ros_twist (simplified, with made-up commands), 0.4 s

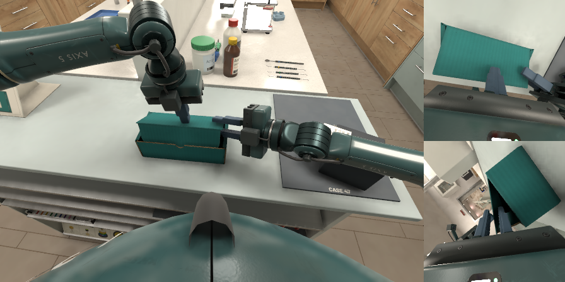R 448 -16 1003, 45 86 -24, -43 -3 -90, 19. L 451 64 1027, 17 -11 -98, -9 -99 10, 0. Base. Head 0 50. Camera 106 0 1348, 64 0 -76, 0 -100 0

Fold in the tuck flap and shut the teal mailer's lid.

right_twist: {linear: {x: -0.065, y: -0.126, z: 0.036}, angular: {x: 0.00, y: 0.00, z: 0.00}}
right_gripper: {position: 0.018}
left_twist: {linear: {x: -0.004, y: -0.001, z: -0.004}, angular: {x: 0.01, y: -0.01, z: 0.00}}
left_gripper: {position: 0.000}
cmd_vel: {linear: {x: 0.000, y: 0.000}, angular: {z: 0.000}}
head: {pan: 0.00, tilt: 0.00}
